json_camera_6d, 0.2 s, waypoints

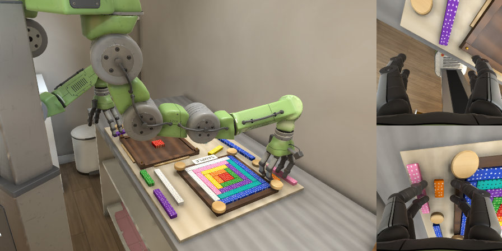R 311 174 979, -5 91 42, -90 15 -42, 45, tips 18 -30 147, 18 31 147, -18 31 147, -18 -31 147. L -361 5 1180, -5 91 42, 84 26 -47, 126, tips 18 74 147, 18 -74 147, -18 -74 147, -18 74 147. Base. Camera 594, 5 -91 -42
{"right": {"position": [0.311, 0.174, 0.979], "rotation": [0.443, 0.398, -0.803, -0.895, 0.148, -0.420], "gripper": 0.045, "thumb": [0.018, -0.030, 0.147], "index": [0.018, 0.031, 0.147], "middle": [-0.018, 0.031, 0.147], "ring": [-0.018, -0.031, 0.147]}, "left": {"position": [-0.361, 0.005, 1.180], "rotation": [0.533, -0.332, 0.778, 0.844, 0.264, -0.466], "gripper": 0.126, "thumb": [0.018, 0.074, 0.147], "index": [0.018, -0.074, 0.147], "middle": [-0.018, -0.074, 0.147], "ring": [-0.018, 0.074, 0.147]}, "base": [0.000, 0.000, 0.000]}

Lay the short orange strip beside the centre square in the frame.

{"right": {"position": [0.309, 0.182, 0.984], "rotation": [0.444, 0.397, -0.803, -0.895, 0.150, -0.420], "gripper": 0.023, "thumb": [0.018, -0.018, 0.147], "index": [0.018, 0.019, 0.147], "middle": [-0.018, 0.018, 0.147], "ring": [-0.018, -0.019, 0.147]}, "left": {"position": [-0.361, 0.005, 1.180], "rotation": [0.533, -0.332, 0.778, 0.844, 0.263, -0.467], "gripper": 0.126, "thumb": [0.018, 0.074, 0.147], "index": [0.018, -0.074, 0.147], "middle": [-0.018, -0.074, 0.147], "ring": [-0.018, 0.074, 0.147]}, "base": [0.000, 0.000, 0.000]}
